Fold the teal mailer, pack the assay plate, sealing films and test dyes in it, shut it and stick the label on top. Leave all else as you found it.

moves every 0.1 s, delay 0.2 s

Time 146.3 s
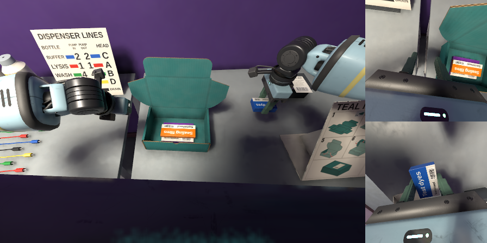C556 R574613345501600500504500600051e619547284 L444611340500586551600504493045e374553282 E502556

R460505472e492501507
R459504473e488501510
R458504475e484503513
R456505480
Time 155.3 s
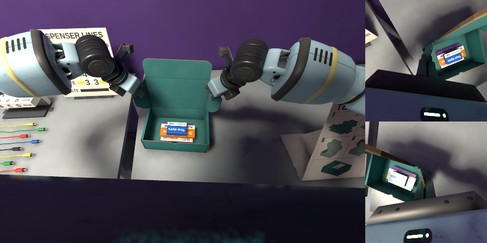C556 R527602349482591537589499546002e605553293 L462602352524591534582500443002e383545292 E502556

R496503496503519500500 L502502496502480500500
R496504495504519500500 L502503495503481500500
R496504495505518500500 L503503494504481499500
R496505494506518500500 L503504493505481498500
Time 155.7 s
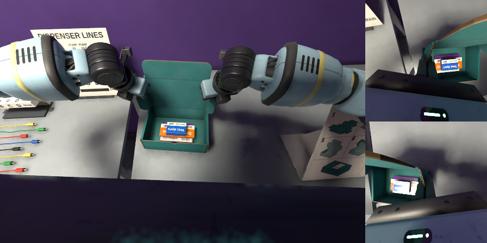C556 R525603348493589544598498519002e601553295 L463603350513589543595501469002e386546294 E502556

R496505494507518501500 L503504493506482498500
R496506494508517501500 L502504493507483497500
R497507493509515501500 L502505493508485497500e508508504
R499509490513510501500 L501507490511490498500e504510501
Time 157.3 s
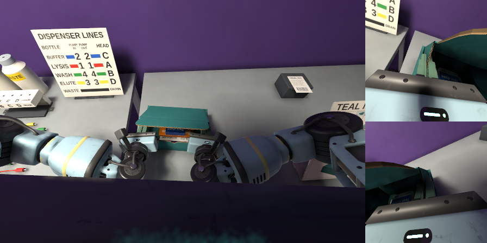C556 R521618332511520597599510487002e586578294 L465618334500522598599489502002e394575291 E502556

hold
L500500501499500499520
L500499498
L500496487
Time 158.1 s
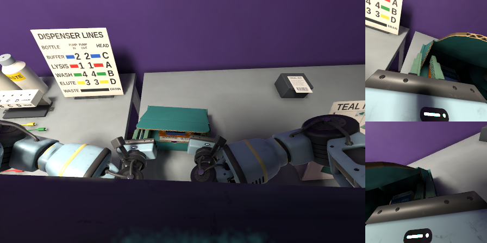C556 R521618331511519598599511487002e585579293 L464617326500522598599489502022e393578289 E502556

L471508510496505500500
L469511517493509500500
L475509517490512500500
L481506518488514499500
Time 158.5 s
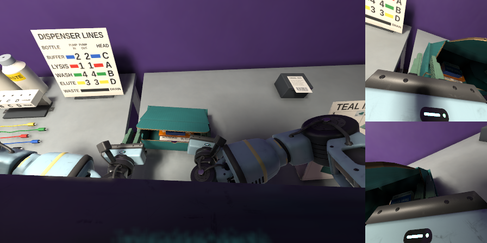C556 R521618331511519598599511487002e585580293 L454619325507527596599489496022e379575278 E502556

L485503520488514499500
L490499523488514500500
L496495524488514500500e488468495
L502492524488514499500e495470503
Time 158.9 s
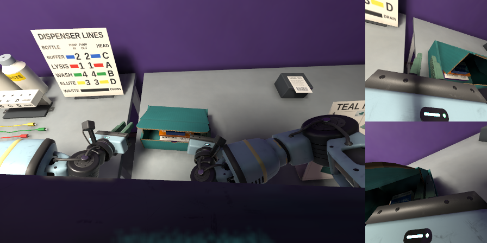C556 R521618332511519598599511487002e585580293 L447620333524541588597486480022e368563271 E502556

L507490524488515499504e501471509
L509489524488515499500
L510489523488514500540
L513491521488514500540
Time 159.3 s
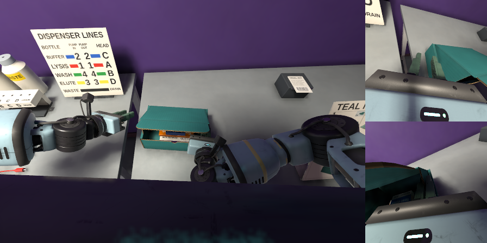C556 R521618331511519598599511487002e585580293 L448616344542555572590480462026e366550271 E502556

L514491520489513499540
L511494514492509499540
L507498507495505500540
L506500503497503500528
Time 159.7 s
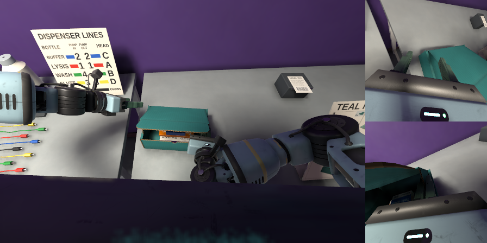C556 R521618331511519598599511487002e585580293 L454612353556565552581472449074e374533283 E502556

L506500503497503500500
L506501503497503500500
L507499504498503500500
L507499504498503500500
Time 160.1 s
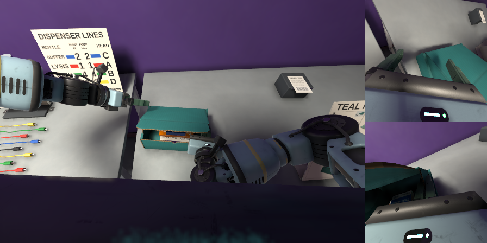C556 R521618331511519598599511487002e585580293 L456612354558567546578469446109e382525289 E502556

L506499504497503500500
L510502502495505500500e511499508
L519505502491510501500e520503515
L528507503488513501500e531503521
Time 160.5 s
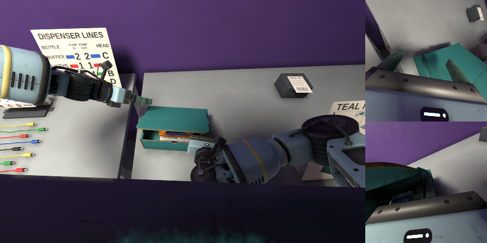C556 R521618331511519598599511487002e585580293 L459612356561568540575466443109e387522292 E502556

L531507502488514500500e533506521
L531507500488514499500e529515519
L530507500488514499500e527522517
L529507500489513500500e526526515
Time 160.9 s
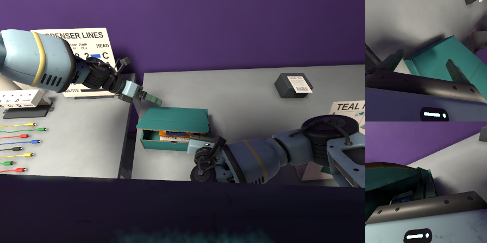C556 R521618331511519598599511487002e585580293 L471614356566573516563456436109e398523300 E502556

L529507500489513500500e529530514
L529508499489514499500e533535513
L529509498488514499500e540535511
L525510495489512500500e540532508
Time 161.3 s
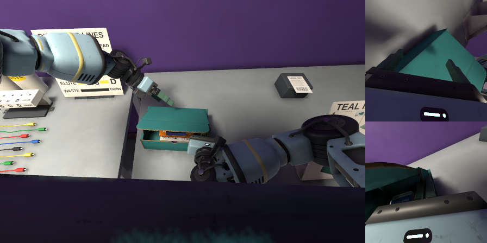C556 R521618332511519598599511487002e585580293 L484618357567573489549445433109e410535307 E502556

L517512490492510500500e528527503
L509510490495507499500e514519499
L503507494
L501501499
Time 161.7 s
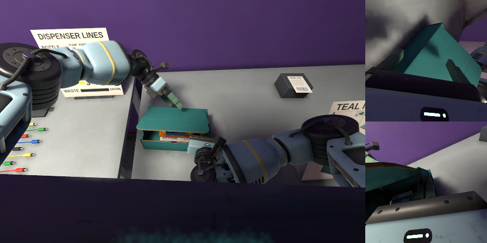C556 R521618331511519598599511487002e585580293 L493622353564570467537435434109e425548310 E502556

hold
hold
hold
hold
L501501501
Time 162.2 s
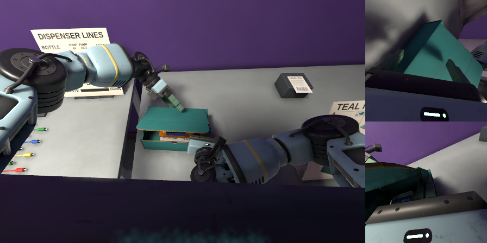C556 R521618331511519598599511487002e585580293 L494623352564569466536434434109e427551310 E502556

hold
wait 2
R502503500497500499520
R502502498
R501498487e504511492
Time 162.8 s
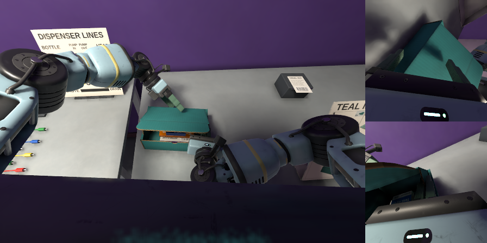C556 R521618331511519598599511487002e585580293 L494623352564569466536434434109e427551310 E502556

R498494475e505522485
R498494470e504526481
R500495472500499500500e507524479 L500500499
R512503482496494499500e528513476 L501500497501500501500
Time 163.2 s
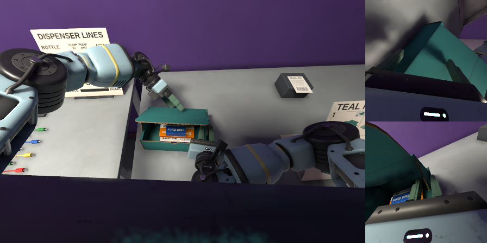C556 R521617325511521597599510487022e587584290 L494623352564569466536434434109e427551310 E502556

R524513493491489499500e547495478 L501501494503500501500
R530517499489487499500 L502501492504500501500
R530517500488486498500 L501501493503500501500
R530517499488486498500 L500501495
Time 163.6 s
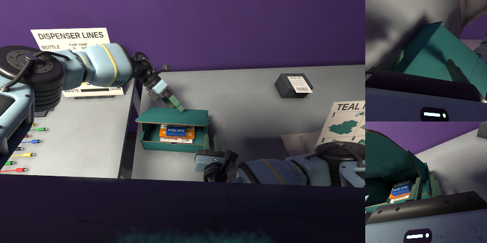C556 R526619318503528596599509495022e599589280 L494623351564570467537435433109e425549310 E502556

R531516498488486498500e546463479
R531511499488486498500e543458478 L500501500
R528502501488486498500
R519489504488486498500
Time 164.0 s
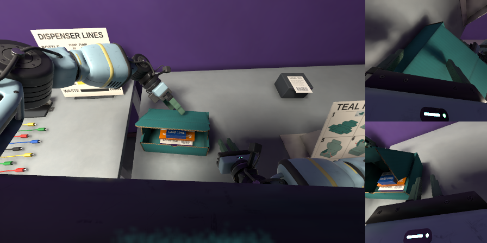C556 R539626317484544588599506514022e620575272 L494623349563571469537437432109e423547310 E502556

R508477506488486498500
R498470506487486499500
R493469505488486499540e506456502
R493469505489486498540e500456506
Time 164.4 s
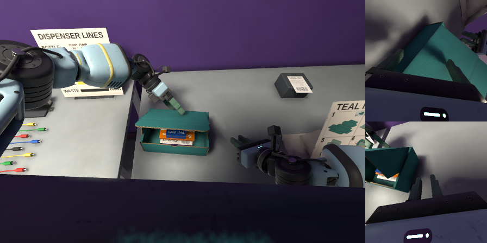C556 R548620319467561572593507536022e634552263 L494623349563571469537437432109e423547310 E502556

R493470505489487498540
R493472505489488498540
R493474504490489498540
R493475502490489499538
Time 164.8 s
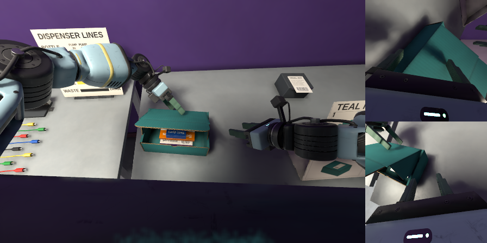C556 R545608321457572555585512551057e634538264 L494623349563571469537437432109e423547310 E502556

R491476500491490499500
R488477498491490498500e485471508
R482480493490489498500e489489510
R476481486489487498500e489500514
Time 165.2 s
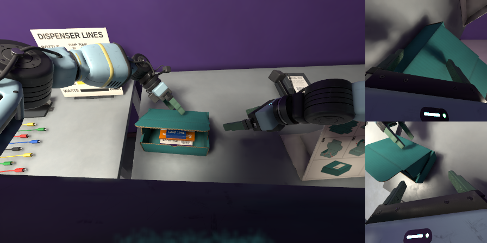C556 R542597321451579537576518562110e629519268 L494623349563571469537437432109e423547310 E502556

R473485480488485498500e487501517
R471487478488485499500e482497520
R471490478488486499500
R471491478488486498500
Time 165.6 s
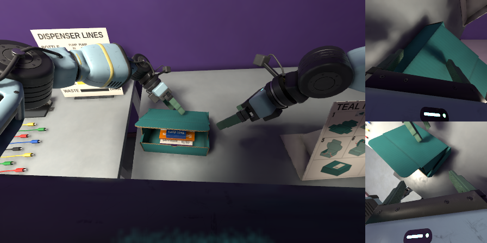C556 R530588315449585510562528574110e621516276 L494623349563571469537437432109e423547310 E502556

R471490477488486498500
R472490477488486498500
R473490478488486498500e471500522
R472490478488486499500e469499521
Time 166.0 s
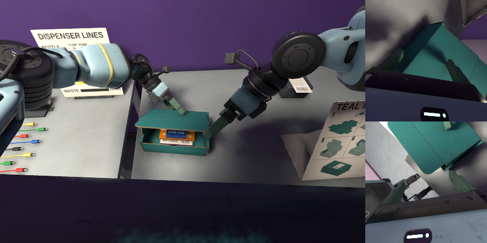C556 R519584306451586487548539579110e614516283 L494623349563571469537437432109e423547310 E502556

R472490478488486499500e467503521
R472491479488486498500
R471492482489487498500
R469497486489487498500
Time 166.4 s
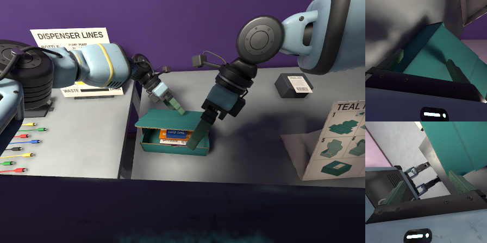C556 R507580296459583462532552579110e600516293 L494623349563571469537437432109e423547310 E502556

R469503491488486498500
R469508496488486498500e452532518
R471512501489486498500e451540515
R473515505489486499500e449541510
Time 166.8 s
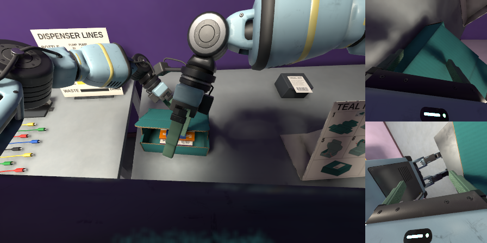C556 R492579290474574438516567573110e576526304 L494623349563571469537437432109e423547309 E502556

R480512504491490499500
R491504502
hold
hold
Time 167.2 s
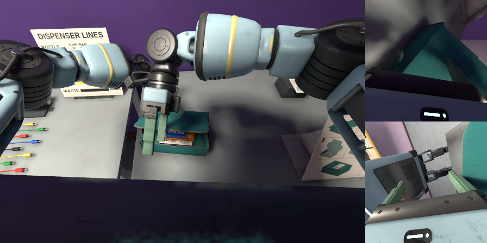C556 R483583291487564425506576564109e561537306 L494623349563571469537437432109e423547309 E502556

hold
hold
R499499504498501500500 L500499497499501500500
R498497508496502501500e498511500 L501498494498503500500
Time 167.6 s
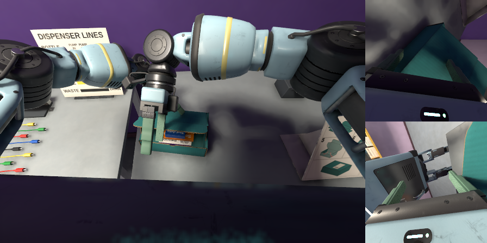C556 R482583291487564425506576564109e560538306 L494623349563571469537437432109e423547310 E502556

R497497509496503501500e498514500 L502498492497504499500
R497498510497503500500e498511500 L502498493496504499500
R498504506501502500500 L501499496492501498500
R499511503505501500500 L502498499487497497500
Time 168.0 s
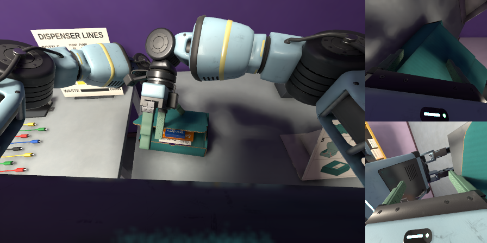C556 R481582293485561422507579560109e560541306 L495622348563570466535435432110e423547310 E502556

R500517501509500499500 L503499500487497498500
R501524501512500499500 L503500498491499499500
R501529499513500499500 L502501495496500500500
R501532499513500499500e502498500 L502502493499501500500
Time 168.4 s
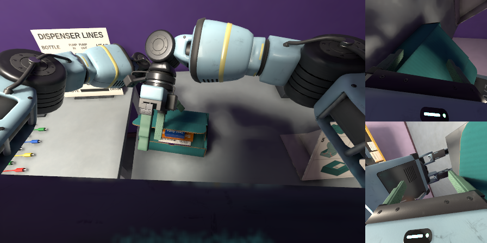C556 R481585293484564425509577564107e560542306 L494621349565564459535427441110e427552310 E502556

R501532498513500498500 L502502492501502500500
R500530497513500498500 L501502493502502500500
R501531501514500499500
R501531507516499499500 L501501496499501500500
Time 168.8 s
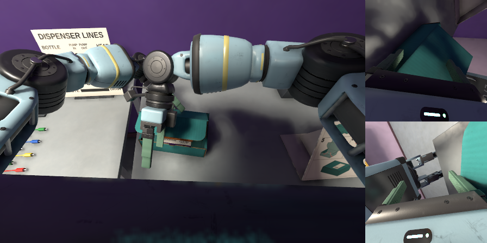C556 R480597290486577437511564576109e562542306 L495621348565565460534428439110e427551310 E502556

R502529511517499498500e495491500 L501501496500501501500
R502526513517500498500e494489500
R502524514517500498500e493490500
R502521513516500498500e493491499 L500501498500500500500
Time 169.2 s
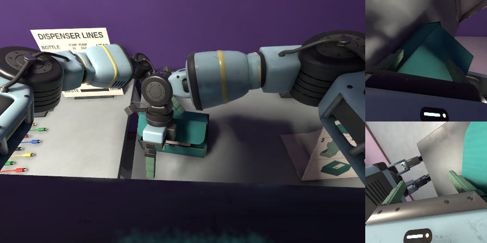C556 R481610292489589456511545588109e560540306 L495621347564566461534430437110e425550310 E502556

R501513508510500499500e495494499
hold
hold
hold
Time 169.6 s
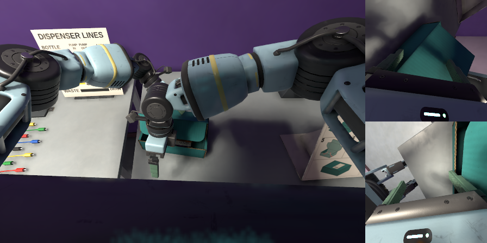C556 R481619297491597476513525596109e558537306 L495621347563567462534431436110e425549310 E502556

R499509509507501499500 L501501497499502500500
R497518518514503498500 L501501496499503500500
R498520518517502498500 L501501496501503500500
R501520515518500497500 L500501496503502501500
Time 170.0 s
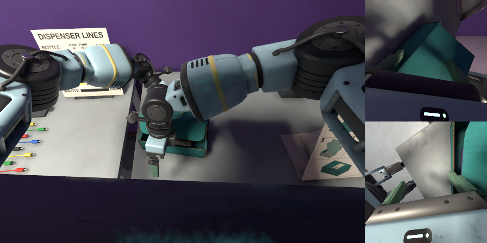C556 R481621299492598483514518597109e555536306 L495622347563567460533431435109e426549310 E502556

R502519511517500497500 L500503496505502501500
R502519508517500497500e482501497 L499504495507503501500
R502519507516499498500e486510498 L499505495508503502500
R501517506516499498500e490517499 L499506496508503503500
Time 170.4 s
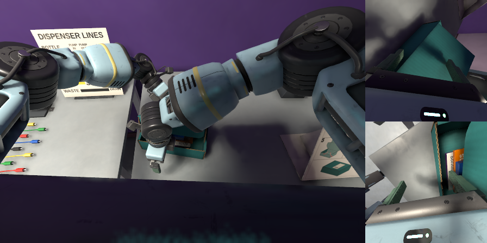C556 R481629305495600506516494599109e549534305 L495622346561569462531434431109e424548310 E502556

R501516505514500498500e492522499 L499508496507504503500
R500513503511500498500e496523500 L499508495507504502500
R500497497507500499500e502512501 L499507496507503502500
R500478490 L499507497505502502500
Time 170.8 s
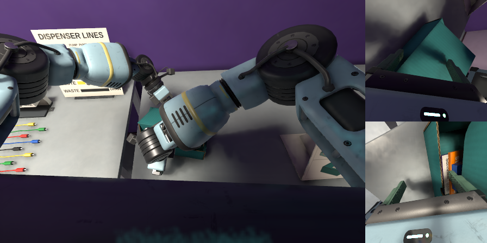C556 R481637307498596529515471595109e544540304 L495623345558575467530443423110e422544310 E502556

R500468487 L499504498504501502500
R500469486499500500500 L499506498504501501500
R499471485495500500500 L499509497508502502500
R498472485490500501500 L499512496512503502500
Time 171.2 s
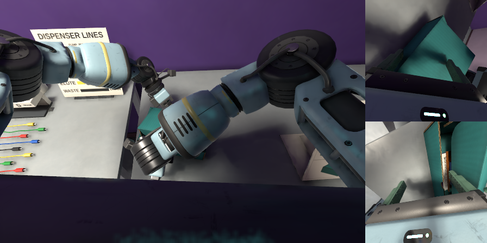C556 R481630304499594535515465593109e545540304 L495624344556578472530449419109e421542309 E502556

R498471485488500502500 L499514497511502503500
R498473485488500502500 L500513498509502503500
R498484489492500501500 L500510500508502502500
R499495496 L500509499506501501500
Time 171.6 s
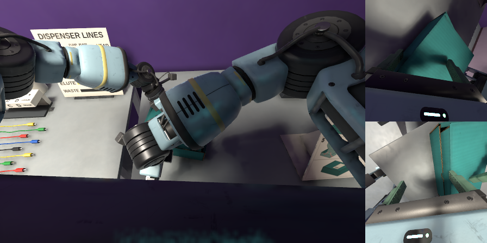C556 R481618297497597524515477596110e550534305 L495628343554582480529460413109e419539309 E502556

L500507499
hold
L500502500501500501500
hold
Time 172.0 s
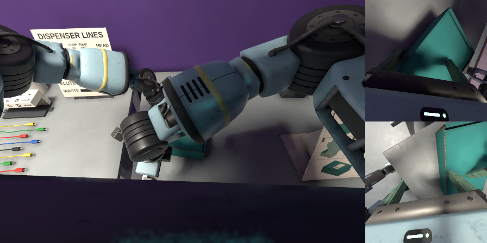C556 R480614294496599517515484598110e551533305 L495630342553584486528467410109e420539309 E502556

hold
R513493502e512490500 L500492501
R527485504 L500481502
R532482505 L501473504
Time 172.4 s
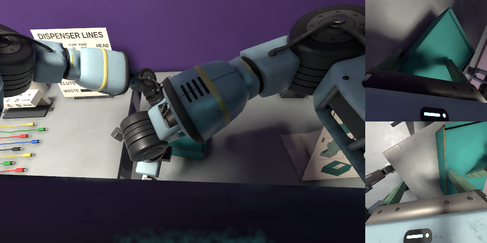C556 R481614294496599517515484598110e553531305 L495630342552584486528468410109e420537309 E502556

R531483504 L503474503501501499500
R531483505 L512475505505503495500
R531483505 L522479506509505490500
R531483505 L526487505512506488500
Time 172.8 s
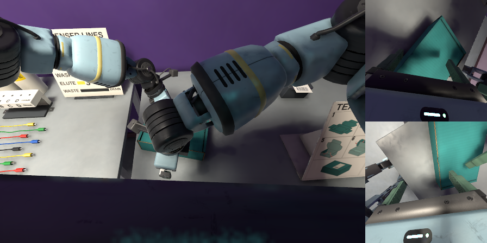C556 R492607296496598517515484597110e565527305 L495621344552584487527469409109e418532308 E502556

R530482505e532484490 L526494506513505487500
R530483505 L524496507513504487500
R530483505 L523496506514504488500
R531483505 L522495507515503489500
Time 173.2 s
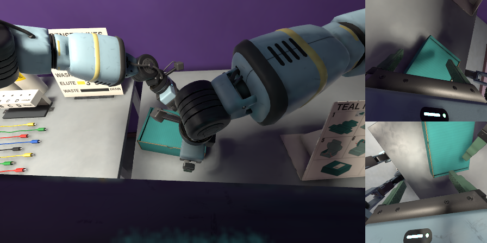C556 R506599298496598517515484597110e580521302 L506614346565576496516481403109e417534308 E502556

R531483505 L520494509516502490500
R530482505 L518493510516501491500
R530483505 L516493511516500491484
R530483505 L514492512517499492500
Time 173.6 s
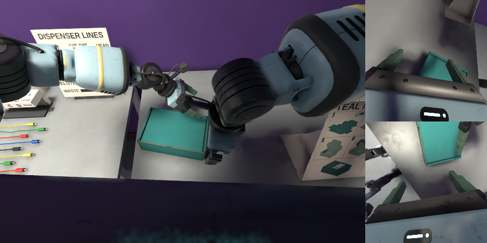C556 R520591301496598517515484597110e596517295 L515612350577564508510501400109e415542308 E502556

R530483505e531495477 L512492513518498493477
R531482505e529494475 L509491514518497494500
R529484505 L506492514517496496486
R517490503 L503491516517495497500
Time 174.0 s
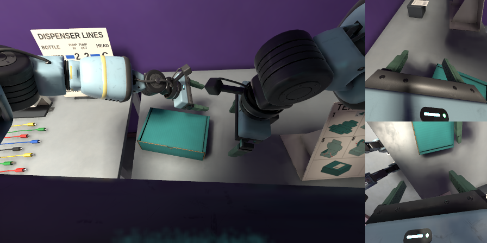C556 R533584303496598517515484597110e610515285 L522608355583550524512526404080e415548308 E502556

L500493517517494498486
L496494518517492500500
L494493518517492501485
R501500500 L491495517516491503500
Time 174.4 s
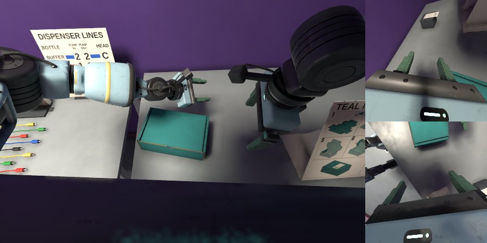C556 R541579304496598517515484597110e618514279 L523605362583538542521549415052e417548308 E502556

L488497517515490505500
R500500500 L484497518515489506500e506495501
L482499517513489507500e499505500
L479502516511488509500e497507499
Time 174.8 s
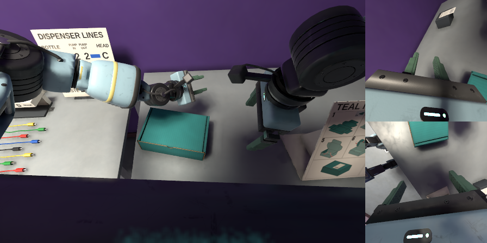C556 R541579304497598517515484597110e618514279 L519602369574528561528569433037e422541310 E502556

L477502514511488510500e496507499
L476504513510488511500e495508499
L474507511507488512500e494510499
L472506511506488513500e494506498
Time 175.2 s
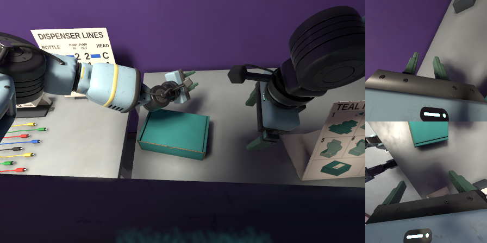C556 R541579304497598517515483597110e618514279 L510603377559524577528584453037e421544309 E502556

L472507509505489513500e496504498
L483506504503494509500e498503499
L495502501501498503500e499502500
L500500500
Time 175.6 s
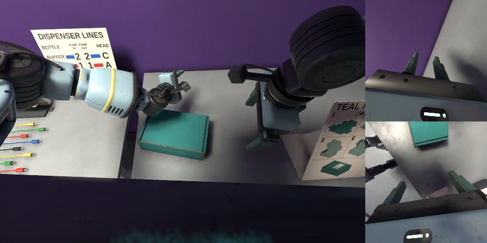C556 R541579304497598517515484597110e618514279 L498606381539526588518592465037e419547309 E502556

hold
hold
hold
hold
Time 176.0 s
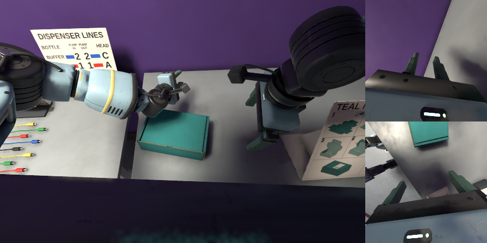C556 R541579304497598517515484597110e618514279 L497606381537526589516593466037e418547309 E502556

L501500500
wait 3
B501498498
B503494493
L501500500 B505489485
